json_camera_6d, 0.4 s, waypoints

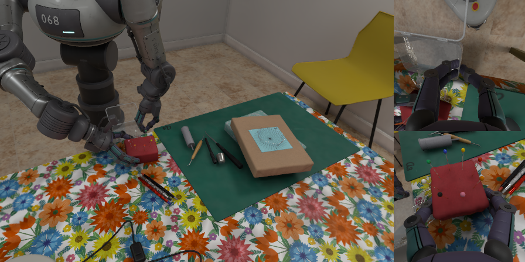R -148 46 637, 76 40 51, 16 64 -75, 59, tips 0 -35 96, 8 35 98, -8 35 96. L -136 -8 729, -28 75 59, 82 -13 55, 0, tips 0 4 96, 8 -4 96, -8 -4 97. Camera 471, 7 -76 -64
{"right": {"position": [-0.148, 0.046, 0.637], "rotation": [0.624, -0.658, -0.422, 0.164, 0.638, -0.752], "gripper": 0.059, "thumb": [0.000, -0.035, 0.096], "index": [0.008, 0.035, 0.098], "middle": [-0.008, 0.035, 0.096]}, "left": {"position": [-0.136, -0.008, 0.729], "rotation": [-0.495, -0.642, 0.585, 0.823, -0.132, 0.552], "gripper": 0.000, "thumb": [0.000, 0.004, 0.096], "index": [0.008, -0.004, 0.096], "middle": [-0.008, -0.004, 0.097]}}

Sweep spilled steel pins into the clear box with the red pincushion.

{"right": {"position": [-0.148, 0.046, 0.637], "rotation": [0.624, -0.658, -0.422, 0.164, 0.638, -0.752], "gripper": 0.044, "thumb": [0.000, -0.030, 0.097], "index": [0.008, 0.035, 0.098], "middle": [-0.008, 0.027, 0.096]}, "left": {"position": [-0.136, -0.008, 0.728], "rotation": [-0.494, -0.642, 0.586, 0.824, -0.131, 0.552], "gripper": 0.000, "thumb": [0.000, -0.009, 0.089], "index": [0.008, 0.010, 0.087], "middle": [-0.008, 0.009, 0.089]}}
